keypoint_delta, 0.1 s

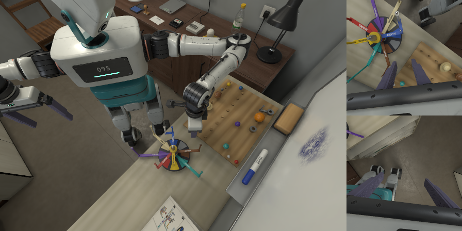R -494 510 262, 0 100 0, -98 0 -19, 128. L 58 638 267, 4 100 -1, 3 1 100, 46. Base. Camera 785, -4 88 47, 100 5 0

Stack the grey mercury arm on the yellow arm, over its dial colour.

R500500500500500500500500500 L549503536507499501502500501 B500500500
